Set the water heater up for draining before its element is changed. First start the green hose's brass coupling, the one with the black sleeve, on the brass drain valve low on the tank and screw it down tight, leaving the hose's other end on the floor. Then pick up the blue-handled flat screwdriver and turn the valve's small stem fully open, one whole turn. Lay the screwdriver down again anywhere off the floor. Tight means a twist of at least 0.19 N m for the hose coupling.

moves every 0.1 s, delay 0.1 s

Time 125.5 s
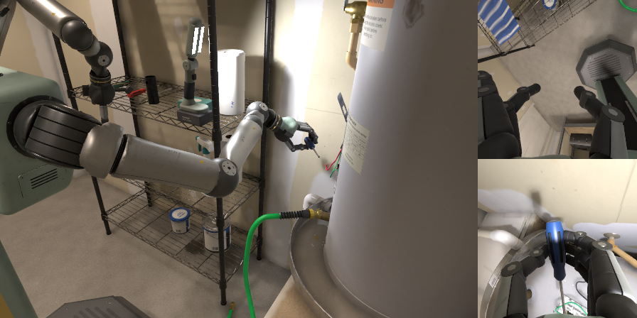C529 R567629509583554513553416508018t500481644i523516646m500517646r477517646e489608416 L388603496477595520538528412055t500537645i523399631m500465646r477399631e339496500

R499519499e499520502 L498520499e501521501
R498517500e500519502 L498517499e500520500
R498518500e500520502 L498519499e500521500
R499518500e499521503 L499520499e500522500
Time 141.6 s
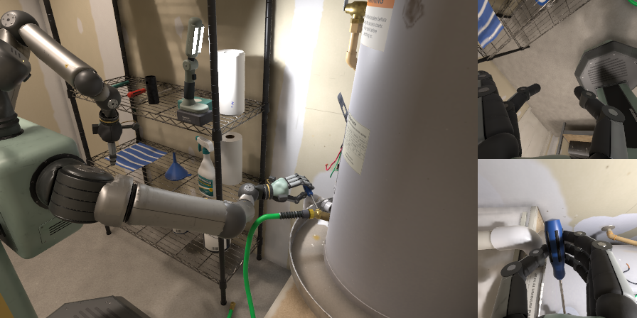C529 R568672499598504521503400506018t500480644i523515645m500516646r477515646e494637410 L388634496477595520538528412055t500537645i523399631m500465646r477399631e338529499

R498499499499501500500
hold
R498499497
R498499494
R499498493499502506500
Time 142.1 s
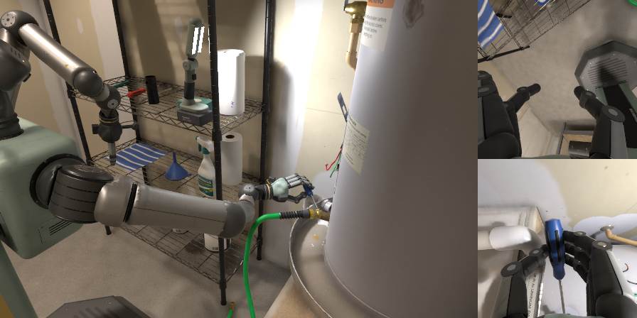C529 R568672499598504521502400507018t500480644i523515645m500516646r477515646e494636410 L388634496477595520538528412055t500537645i523399631m500465646r477399631e338529499

R500498492499503513500
R500496492500504517500
R501495492500504518500 L498499499
R503495490499505519500 L499499499
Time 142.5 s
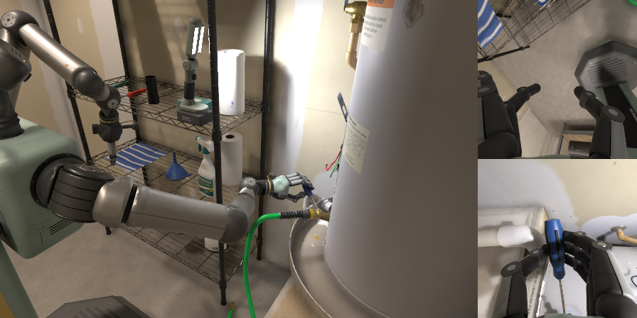C529 R567672499596519521518402506018t500480644i523514645m500516646r477515646e496637404 L388634496477595520538528412055t500537645i523399631m500465646r477399631e338529499

R503496490498505518500
R504496490498505518500t500529485i500486495m500484494r500488495
R505497489499505518500
R505497489498506519500
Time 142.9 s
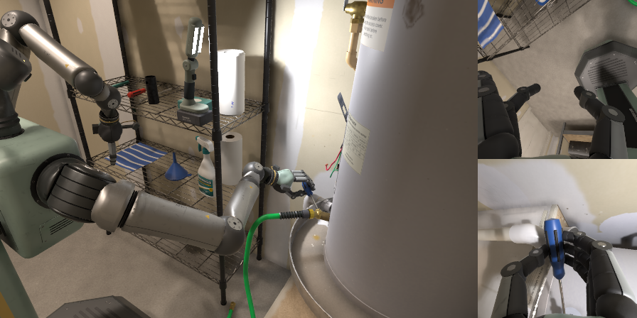C529 R568671499588544517543410506018t500480644i523514645m500516646r477515646e493643401 L388634497477595520538528412055t500537645i523399631m500465646r477399631e338529499

R505498489498506519500
R504498489498505519500
R504498489498505519500
R503497490498504519500 L498499499
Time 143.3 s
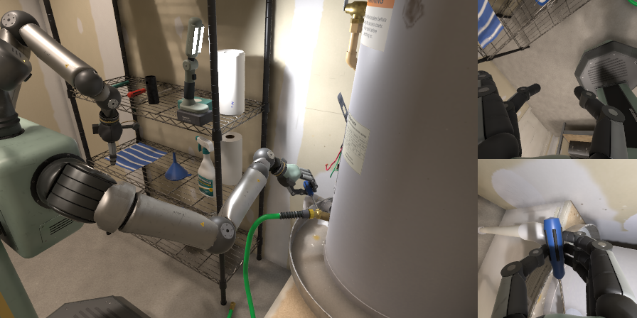C529 R569672499574565513566425503018t500480644i523514645m500516646r477514645e486649410 L388634497477595520538528412055t500537645i523399631m500465646r477399631e338529499

R503497490499504519500
R503497489499504520500
R502497489498503520500
R502497490498503520500
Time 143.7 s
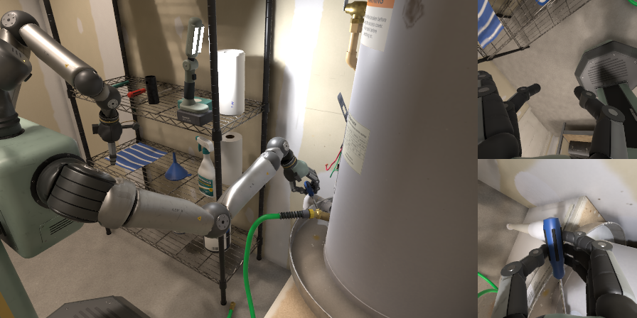C529 R570672499555583511583445499017t500480645i523514645m500515646r477513645e483646423 L388634497477595520538528412055t500537645i523399631m500465646r477399631e338529499

R502497490499503520500
R502497490499503520500 L499499498
R502498491499503519500
R500497491499502514500
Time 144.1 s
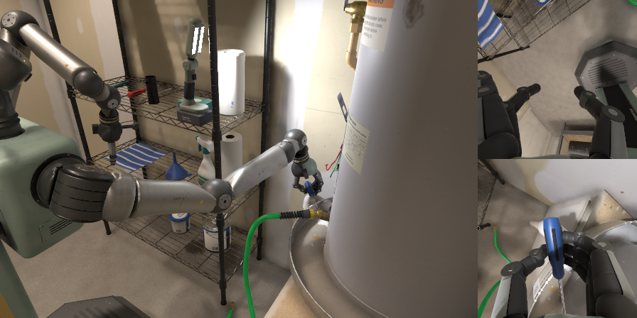C529 R570672499531595510595470496017t500480645i523514645m500515646r477513645e486631433 L388634497477595520538528412055t500537645i523399631m500465646r477399631e338529499

hold
hold
R498498490
hold
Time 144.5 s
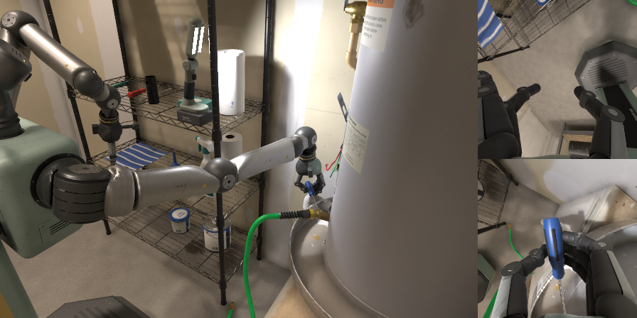C529 R571672499520597510598480494017t500480645i523514645m500515646r477513645e488619436 L388634497477595520538528412055t500537645i523399631m500465646r477399631e338529499

hold
R497498493499499495500
R497498494498498488500
R496500495497497484500
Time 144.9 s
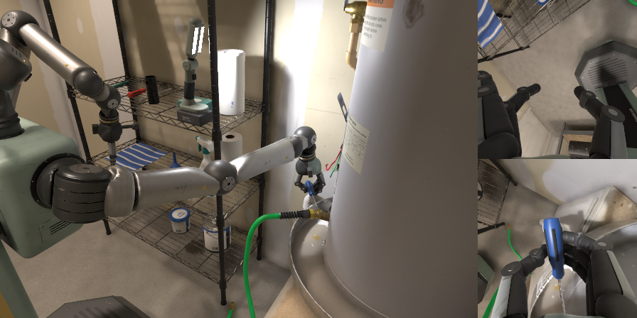C529 R571672499524597510597477494017t500480645i523514644m500515646r477513645e487623435 L388634497477595520538528412055t500537645i523399631m500465646r477399631e338529499

R496498496498497483500
R496499497498497483500
R497498497498497483500
R497499497498497483500
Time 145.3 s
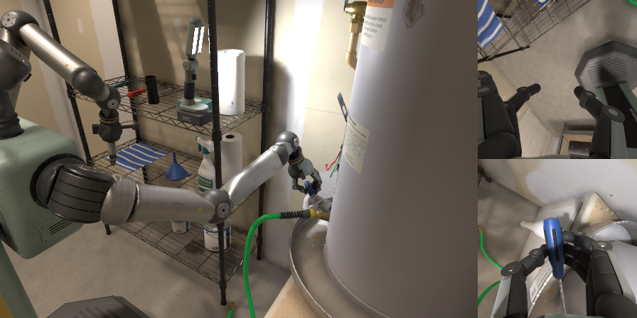C529 R570672499547588510588453498017t500480645i523514644m500515646r477513645e484641427 L388634496477595520538528412055t500537645i523399631m500465646r477399631e338529499

R496499498498497483500
R496498498499497483500
R495498498499496482500
R495498499499497482500
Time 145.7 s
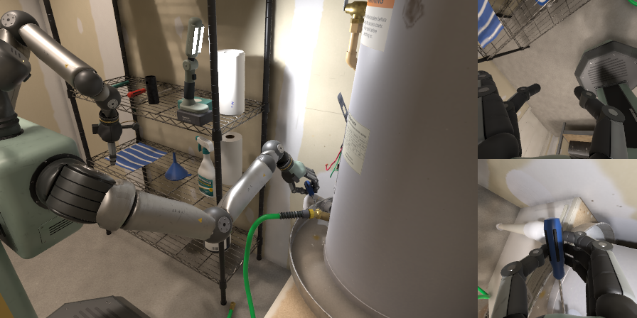C529 R570672499568573511573432502017t500480644i523515645m500515646r477513645e485648416 L388634496477595520538528412055t500537645i523399631m500465646r477399631e338529499

R496499498499497482500
R496498498499497482500
R496499499499497481500
R496499499500497481500
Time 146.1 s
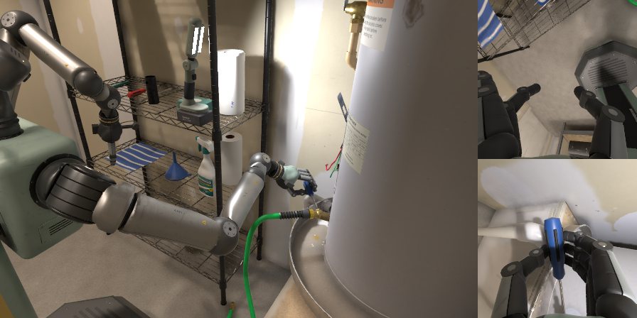C529 R569672499584552515552415505017t500480644i523515645m500515646r477513645e490646405 L388634496477595520538528412055t500537645i523399631m500465646r477399631e338529499

R496500499499497482500
R496500499499498482500
R497500499499499482500
R497501498498499481500
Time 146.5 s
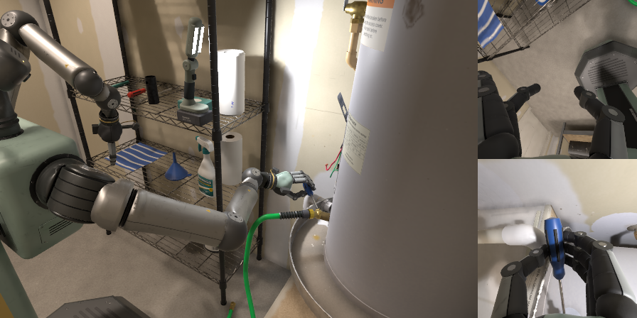C529 R568671499594527519527404505017t500480644i523515645m500515646r477513645e495638403 L388634496477595520538528412055t500537645i523399631m500465646r477399631e338529499

R497501498498499482500
R498500499499499488500
R498499499t500528486m500484493r500489495
hold
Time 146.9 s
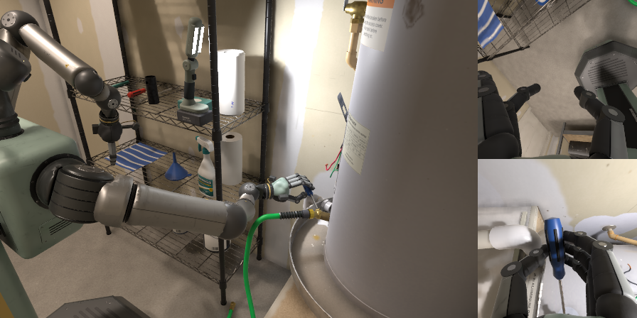C529 R568672499598505521503400506017t500481644i523515645m500516647r477513645e494636409 L388634496477595520538528412055t500537645i523399631m500465646r477399631e338529499

hold
hold
R498499496
R498498494
R499498493499503506500
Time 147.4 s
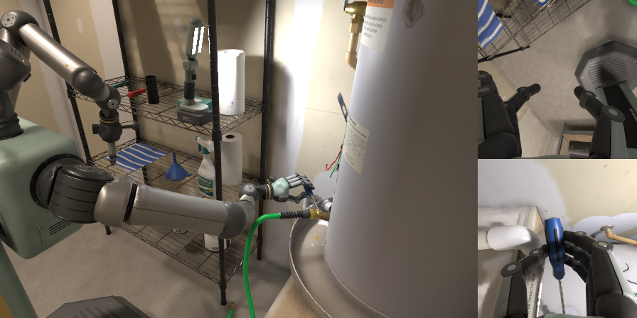C529 R568671499597504522502400506017t500480644i523515645m500516646r477513645e494636409 L388634496477595520538528412055t500537645i523399631m500465646r477399631e338529499

R500497493499504513500
R499496493498504517500
R500496492498504518500
R502496491499504518500
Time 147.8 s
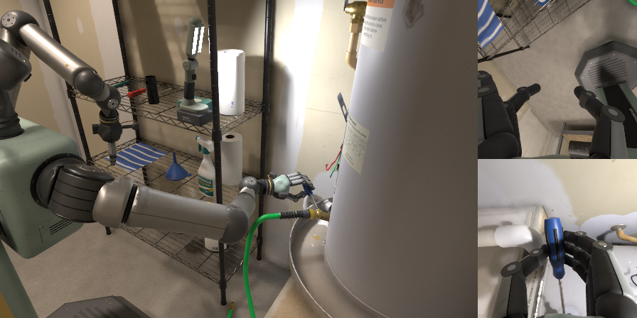C529 R568671499596519520518402506017t500480644i523515645m500515646r477513645e496637404 L388634497477595520538528412055t500537645i523399631m500465646r477399631e338529499

R503496490498505518500
R503496490498505519500
R503497490498505519500
R503498490497505519500
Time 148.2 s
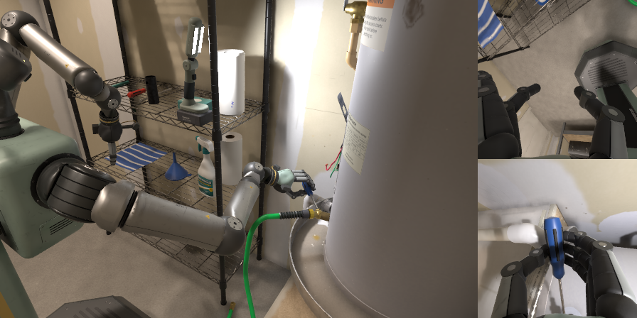C529 R568671499589543517543410505017t500480644i523515645m500515646r477513645e493643401 L388634497477595520538528412055t500537645i523399631m500465646r477399631e338529499

R504498489497506519500
R504498489497506519500
R504499489498505519500
R500499497499502519500t500518490i500490497m500491497r500493497
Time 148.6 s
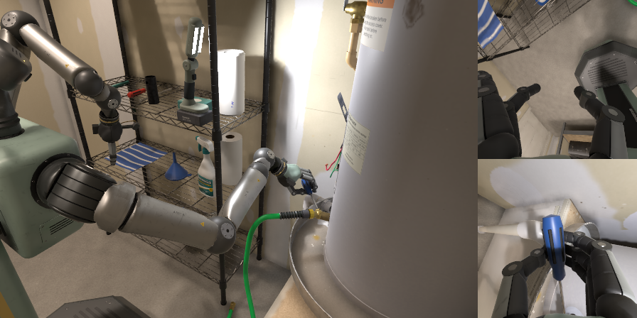C529 R570671496575565511566425502000t500492640i523508643m500507643r477507643e487649409 L388634496477595520538528412055t500537645i523399631m500465646r477399631e339529499

R499500500500502519500t500513493i500494499m500488496r500496499
R498499501500500497500t500513493m500487496r500496500 L499500501
Rt500512494i500497500m500486495
R498501498m500484495r500497500
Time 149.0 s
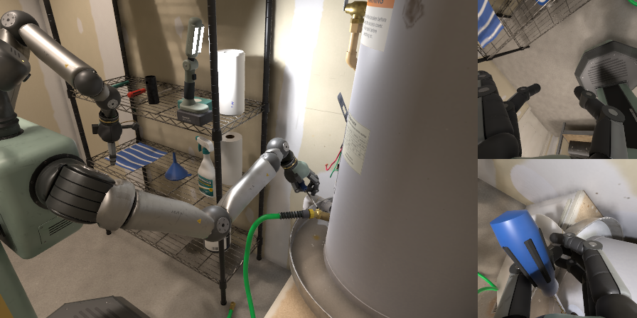C529 R570671496564577510577436501000t500499637i523498640m500510645r477501640e484648417 L388634497477595520538528412055t500537645i523399631m500465646r477399631e339529499

R500497499t500513493i500497500m500483494r500497499
L499500500
R499499498t500511493m500484494r500499500
Rt500506497i500502502m500486496r500502502
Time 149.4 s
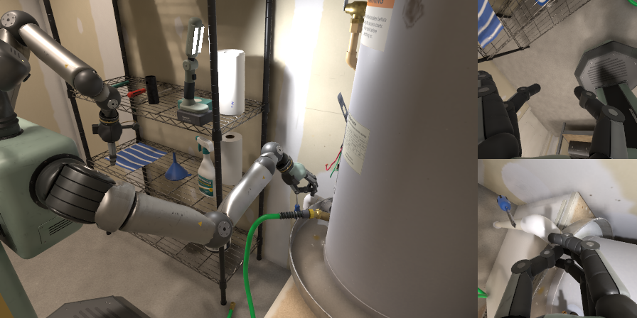C529 R570672495567573510574432501000t500501638i523495640m500511646r477498640e485649414 L388634496477595520538528412055t500537645i523399631m500465646r477399631e339529499

Rt500488507i500510507m500500501r500510507
Rt500491506i500509506m500497501r500506506
R499499500m500495500
Rt500496502m500498500r500502501
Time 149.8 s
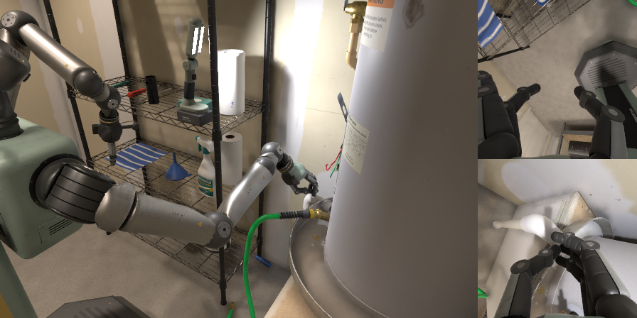C529 R570671495567573510574432501000t500495642i523502645m500510648r477504645e485649414 L388634496477595520538528412055t500537645i523399631m500465646r477399631e339529499

Rt500507496i500495498m500493497r500495498
Rt500519488i500489494m500488493r500489494
R496499500501499500500t500523485i500487493m500486492r500487493 L498498502500500499500t500498500i500498498m500501500r500498498
R483500504507498497500t500510493i500500498m500495496r500499498 L496491513501498496500t500495500m500505500
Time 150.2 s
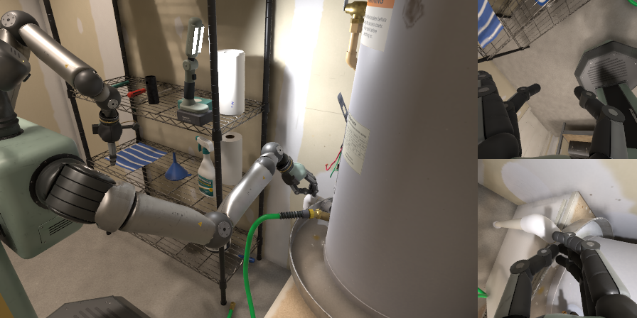C529 R570672495567573509574432501000t500495642i523499644m500508647r477500645e485649414 L388634496477595520538528412055t500537645i523399631m500465646r477399631e339529499

R467502508513497493500t500486502i500519504m500509500r500519504 L493484526501497493500t500493499i500499499m500511498r500499499
R459502508516496492500t500473504i500535506m500518500r500527505 L493478530501496491500t500499500i500498498m500501500r500498498
R458503506518495494500t500472505i500529504m500519501r500529504 L494474528500496490500t500498500m500501500
R458503503518495496500t500477503i500520502r500520502 L498472527500496491500i500496497m500498501r500496497
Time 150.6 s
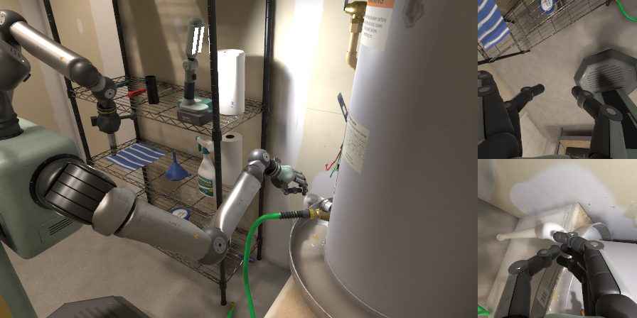C529 R559672498572565524568427493008t500490641i523509645m500516647r477509645e481658404 L386628505485597520544525414043t500533644i523400632m500472645r477400632e327529502

R457503500518495497500 L499473528500496491500
R457501498518494499500t500493501i500504500m500502500 L499474529500496491500i500497498r500497498e475501500
R457500496518493500500e482516465 L498475529500496492500
R458497492518493502500t500499500e478516465 L499475530502496491500
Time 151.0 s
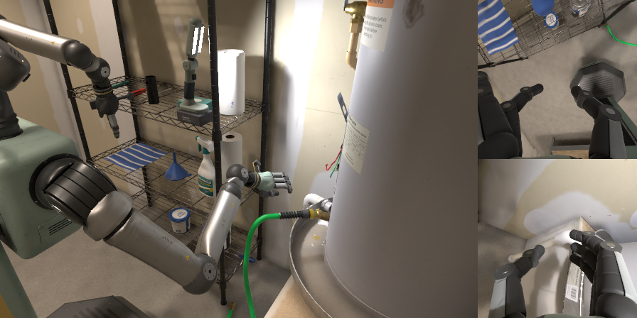C529 R541674499572553545566428479043t500469644i523528647m500530647r477528647e474667389 L386617517497598519552518416045t500532645i523397629m500469646r477397629e314529503

R460496489517492504500m500500499e473517466 L499477531503495491500
R464494488516491506500t500501500m500499499e470516469 L498480531504495491500
R466493486515491507500e471512470 L497481532504495491500
R467490484514490508500e476507470 L496482534505494491500
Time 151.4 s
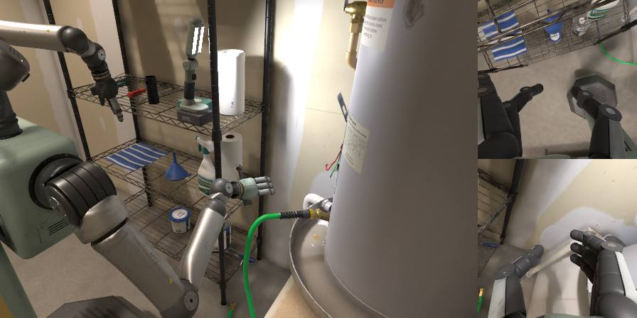C529 R523672496563542566573439470043t500468645i523529647m500529647r477529647e463673374 L386607531509597522559513421045t500532645i523398630m500469646r477398630e305531503

R469488484513488508500e484501470 L496484534506494491500
R472487483512487509500 L495486534506494491500
R475486484510487510500 L495487534506494492500e489511509
R477485485509486510500 L495488535505494493500e493514513
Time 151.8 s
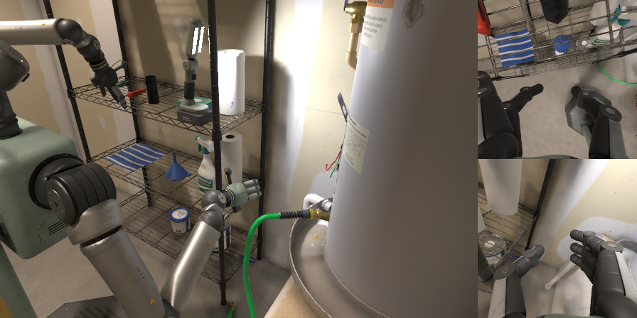C529 R510667489546534582585455472042t500469645i523529647m500529646r477529647e455674361 L385601546519593530567510427045t500532645i523398630m500469646r477398630e298534504

R478484486509486510500 L496490535504495494500
R479483487508486510500 L497490536503495495500
R480482487508485510500 L497490536503495496500
R481482488508485510500 L499491536502495497500
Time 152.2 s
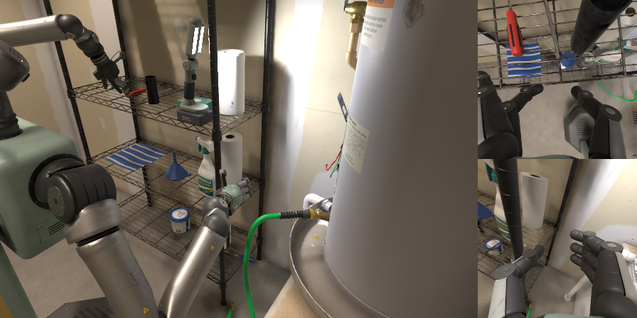C529 R499660484523528593595471485042t500469645i523529647m500529646r477529647e457669350 L384596562525590537574507433045t500532645i523398630m500469646r477398630e296539509

R481483490508486511500 L501492536500495498500
R481483492507486511500 L502493537499495498500
R481484492508485510500 L503493538498496499500
R481484493508486510500 L503494537497496500500
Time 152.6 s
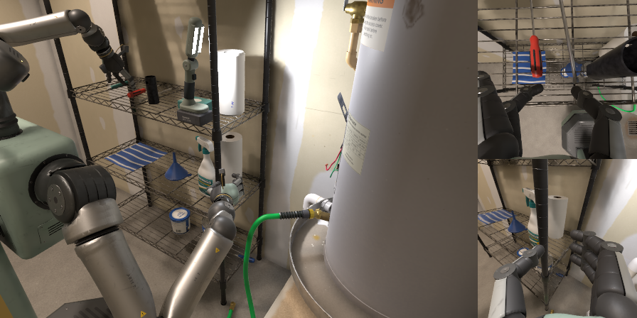C529 R490653479499518598599487503042t500469645i523529647m500529646r477529647e459665345 L384593578525589539579505439045t500532645i523398630m500469646r477398630e303539511

R480485494508486511500 L505495537497496500500
R479486495508486511500 L506498536496496500500
R478486496509487511500 L506500536496495500500
R478488497509487512500 L505502529497495501500
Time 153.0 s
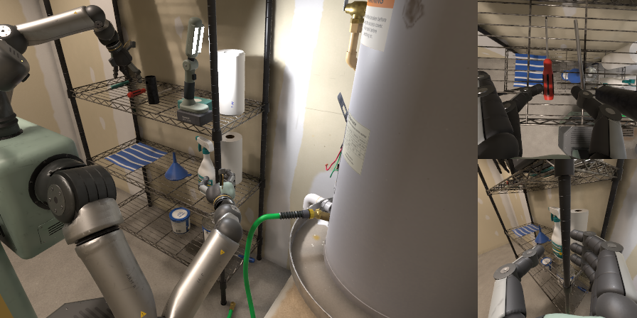C529 R481646477477504597597501523042t500469645i523529647m500529646r477529647e460665345 L386591595523591535582501443045t500532645i523398630m500469646r477398630e319540515

R476489497509487512500 L504504521498496500500
R476490497509488512500 L502505513500497499500
R474491498509489512500 L500505508501497500500
R473493499509489513500 L499503504
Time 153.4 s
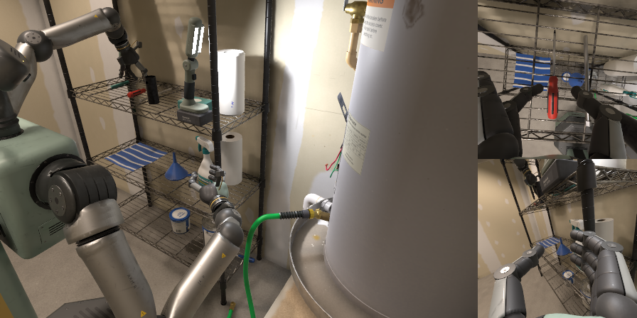C529 R471642476460486591590514542042t500469645i523529647m500529646r477529647e457668349 L389593605520592533585500448045t500532645i523398630m500469646r477398630e334545517

R473495500509489513500
R472496501509489513500 L499499500500500499500
R473497501508490512500
R483498500505494508500
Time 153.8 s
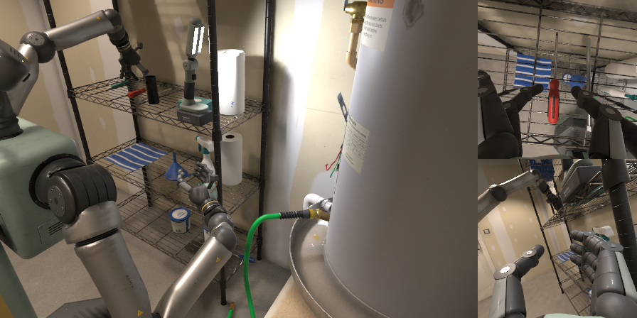C529 R459639476451465580578524558042t500469645i523529647m500529646r477529647e451674354 L389594606520592534586500449045t500532645i523398630m500469646r477398630e336546518

hold
L499499498
hold
hold
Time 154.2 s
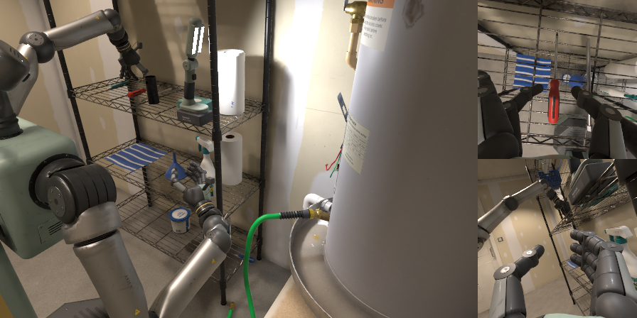C529 R455638476449458575573526563042t500469645i523529647m500529646r477529647e448676356 L389594606520592534586500449045t500532645i523398630m500469646r477398630e335545518

hold
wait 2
L500500498
hold
hold
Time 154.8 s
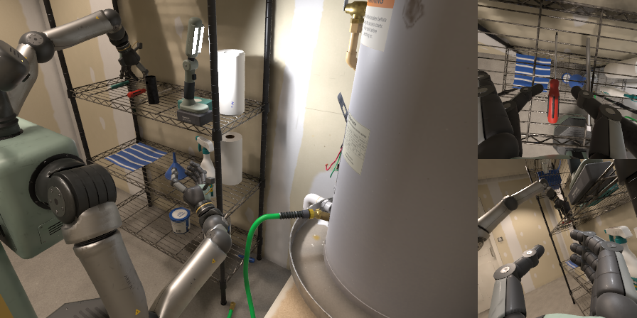C529 R455638476449458575573526563042t500469645i523529647m500529646r477529647e448676356 L389594606520592534586500449045t500532645i523398630m500469646r477398630e335545518

L499499499
hold
L499504499t500497500m500503500
L499513500500499500500t500496500m500505500
L498520500t500496500
L498520501500499500500m500505499
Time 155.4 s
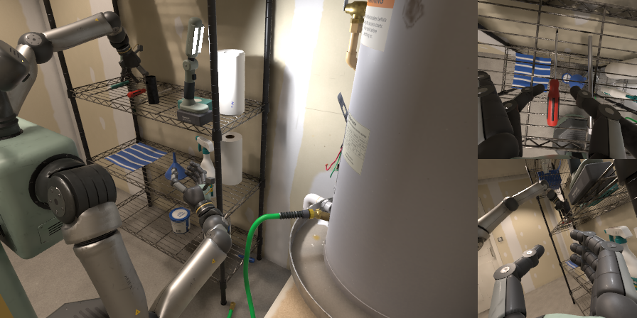C529 R455638476449458575573526563042t500469645i523529647m500529646r477529647e448676356 L389598606520592534587500450039t500530645i523398630m500472646r477398630e334546519

L498517500500499500500t500487497i500502501m500519495r500502501
L499514500t500498500i500499499m500501500r500499499
L499509499500499500500t500491498i500500499m500511497r500500499
Lt500504502i500496496m500491503r500496496
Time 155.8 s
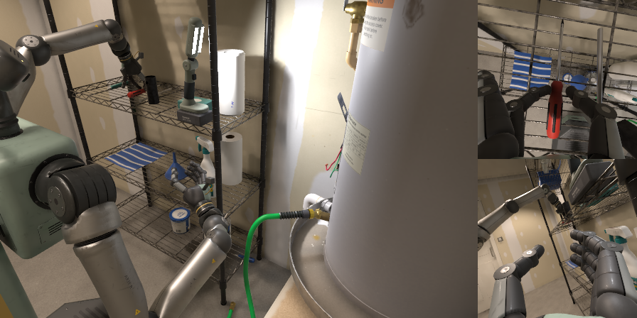C529 R455638476449458576573526563042t500469645i523529647m500529646r477529647e448676356 L388605606519592534587500451023t500523644i523401632m500482645r477401632e330548521

Lt500504501m500493502
Li500498498m500490503r500498498
Lm500496501
Lt500496500i500496496m500504500r500496496
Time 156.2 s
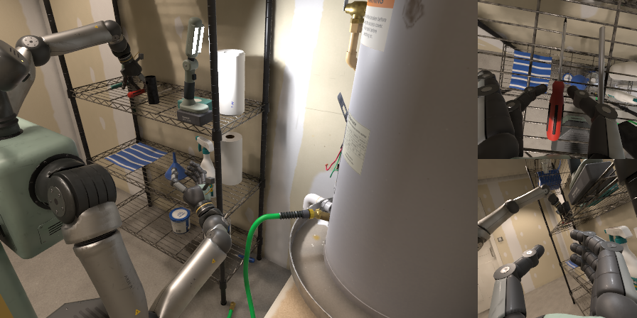C529 R455638476449458576573526563042t500469645i523529647m500529646r477529647e448676356 L388606606519592534588500452033t500526645i523402633m500475647r477402633e329549521

hold
Lm500506499
Lt500496500m500506500
Lt500496500m500505500
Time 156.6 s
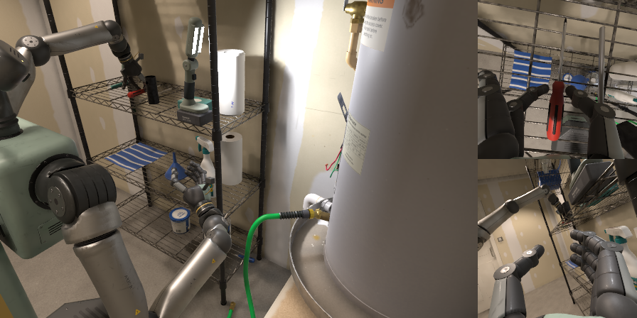C529 R455638476449458576573526563042t500469645i523529647m500529646r477529647e448676356 L388606606519592534588500452025t500522645i523403634m500480646r477403634e329549521

Lt500496500m500505500
Lt500496499m500507498
Lt500495499i500497497m500508497r500497497
Lt500494498i500497498m500509497r500497498
Li500498498r500498498
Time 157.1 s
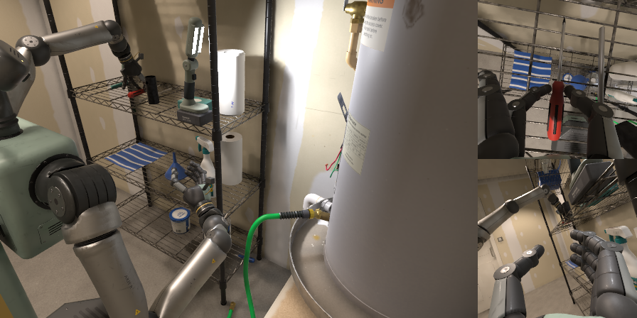C529 R455638476449458576573526563042t500469645i523529647m500529646r477529647e448676356 L388606606519592534588500452019t500520645i523403634m500483646r477403634e329549521

Li500498498r500498498
hold
Li500502502r500502502
hold
hold
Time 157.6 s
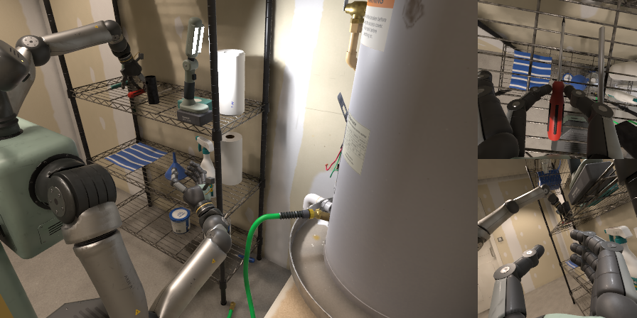C529 R455638476449458575573526563042t500469645i523529647m500529646r477529647e448676356 L388606606519592534588500452019t500520645i523401632m500484646r477401632e329549521

Li500499499r500499499
hold
hold
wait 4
L499493499
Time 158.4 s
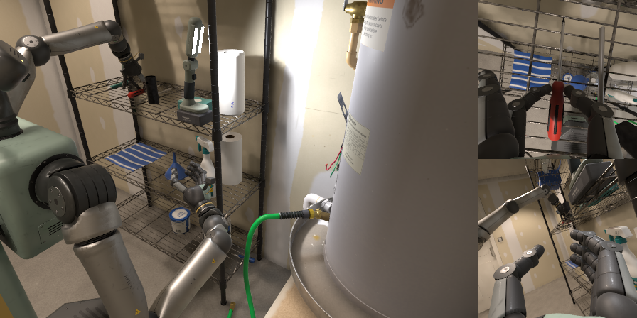C529 R455638476449458575573526563042t500469645i523529647m500529646r477529647e448676356 L388606606519592534588500452019t500520645i523403634m500484646r477403634e329549521

L499487499
L500484499t500495498
L500484499t500496499m500505498
L499484499t500496500i500498498m500504499r500498498
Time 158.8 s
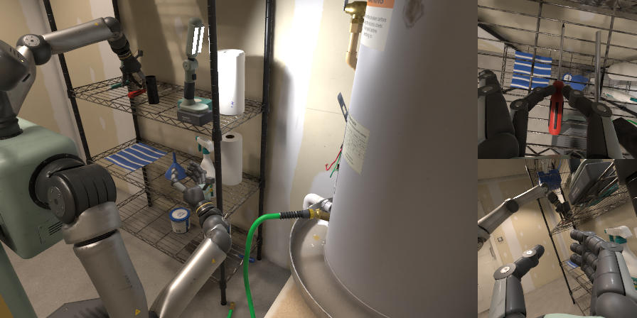C529 R455638476449458576573526563042t500469645i523529647m500529646r477529647e448676356 L388602606519592534588500452007t500516643i523403634m500490644r477403634e331548520

L499485499t500503502i500494495m500496503r500494495
Lt500501502m500498503
Lt500498502m500500503
L499500499m500503501
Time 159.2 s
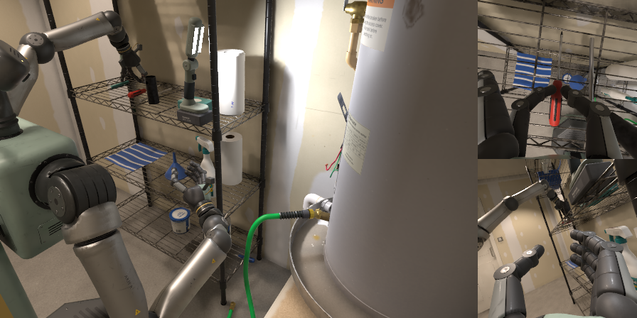C529 R455638476449458575573526563042t500469645i523529647m500529646r477529647e448676356 L388596606519592534588500452007t500515644i523401632m500490646r477401632e335546518

L499499499t500495500m500505500
Lt500501500m500497500
Lt500505500m500492500
Lt500509500m500488500
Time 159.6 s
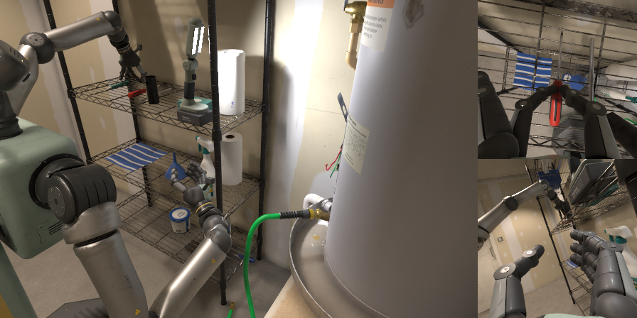C529 R455638476449458576573526563042t500469645i523529647m500529646r477529647e448676356 L388596606519592534588500452001t500512645i523398629m500493647r477398629e335546518

Lt500511500m500487500
Lt500512500m500488500
Lm500491500
hold
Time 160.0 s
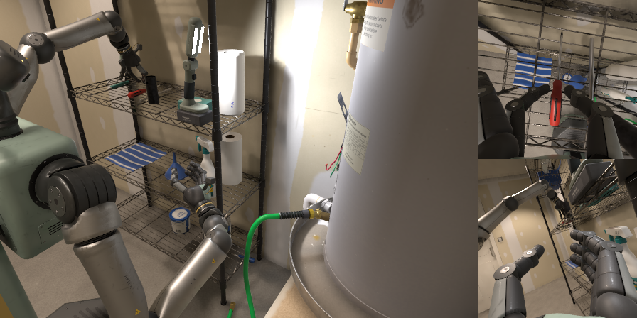C529 R455638476449458576573526563042t500469645i523529647m500529646r477529647e448676356 L388596606519592534588500452025t500522645i523398629m500479647r477398629e335546518

hold
hold
hold
L499500499
L499503499
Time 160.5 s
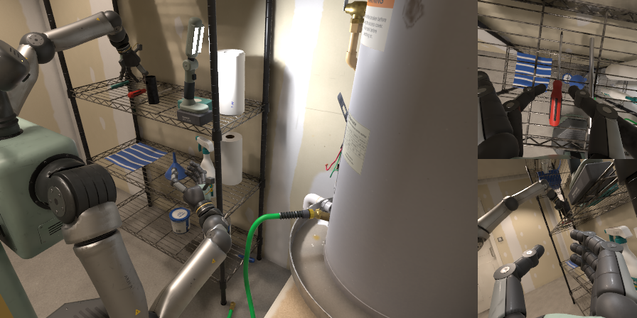C529 R455638476449458576573526563042t500469645i523529647m500529646r477529647e448676356 L388596606519592534588500452036t500527645i523398629m500474647r477398629e335546518

L499506498
L499508498
L499508499
L499510499
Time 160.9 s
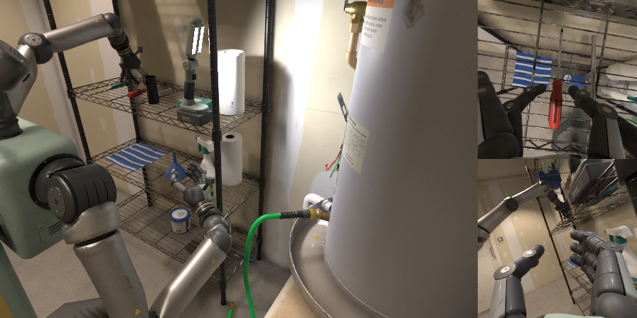C529 R455638476449458575573526563042t500469645i523529647m500529646r477529647e448676356 L388599606519592534588500452036t500527645i523398629m500474647r477398629e333547519

L499511499
L499511498
L499510498
L499507498
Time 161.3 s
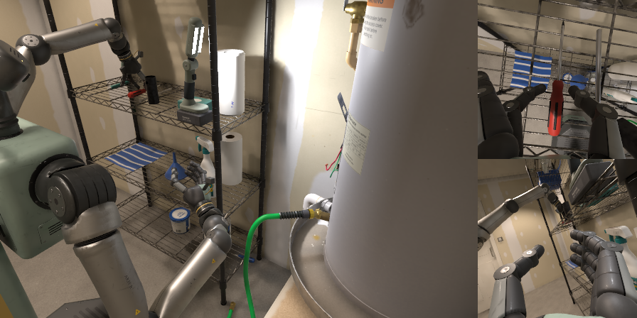C529 R455638476449458576573526563042t500469645i523529647m500529646r477529647e448676356 L388604606519592534588500452036t500527645i523398629m500474647r477398629e330548521

L499506499
L499504499
L499503499
L499501499
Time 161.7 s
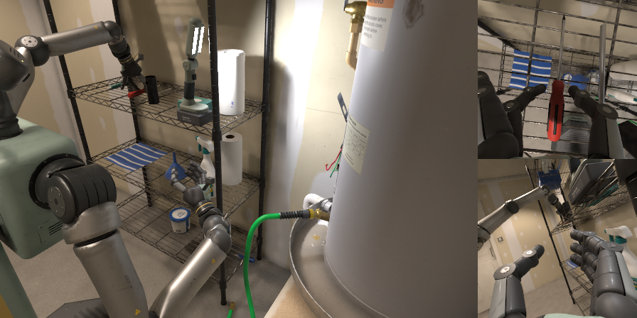C529 R455638476449458576573526563042t500469645i523529647m500529646r477529647e448676356 L388607606519592534588500452036t500527645i523398629m500474647r477398629e328549522

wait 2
Lt500498500m500502500
Lt500494500m500506500
hold
Lt500494500m500506500
